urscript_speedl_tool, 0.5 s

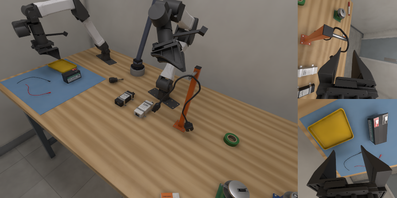R -526 468 929, 5 100 3, 73 -2 -68, 75. L 135 261 498, 16 63 -76, -47 -63 -62, 36. Camera 1388, 5 64 77, 100 -8 0

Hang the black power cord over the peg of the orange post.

speedl(in_tool([0.000, 0.000, 0.000, 0.00, 0.00, 0.00]), a=5) # right
rq_move(0) # right
speedl(in_tool([-0.003, 0.001, 0.015, 0.00, 0.00, 0.00]), a=5) # left
rq_move(133) # left
